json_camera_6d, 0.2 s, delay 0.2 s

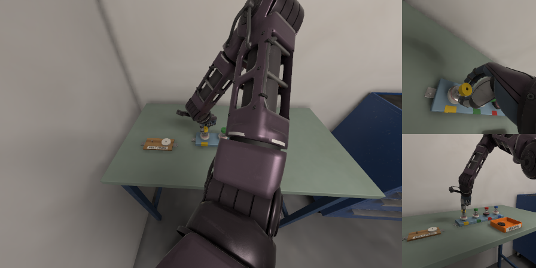R 19 -25 627, 0 70 72, 44 -64 63, 31, tips 13 17 105, 20 60 105, 5 61 105, -8 34 52, -19 34 48. Base. Head -61 46. Camera 1370, 0 -69 -72
{"arm": {"position": [0.019, -0.025, 0.627], "rotation": [-0.899, -0.315, 0.304, 0.437, -0.644, 0.627], "gripper": 0.031, "thumb": [0.013, 0.017, 0.105], "index": [0.020, 0.060, 0.105], "middle": [0.005, 0.061, 0.105], "ring": [-0.008, 0.034, 0.052], "little": [-0.019, 0.034, 0.048]}, "base": [0.000, 0.000, 0.000], "head": [-1.067, 0.803]}

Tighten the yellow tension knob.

{"arm": {"position": [0.019, -0.026, 0.627], "rotation": [-0.879, 0.342, -0.331, -0.476, -0.638, 0.606], "gripper": 0.031, "thumb": [0.013, 0.017, 0.105], "index": [0.020, 0.061, 0.105], "middle": [0.005, 0.061, 0.105], "ring": [-0.008, 0.034, 0.055], "little": [-0.018, 0.033, 0.049]}, "base": [0.000, 0.000, 0.000], "head": [-1.067, 0.803]}
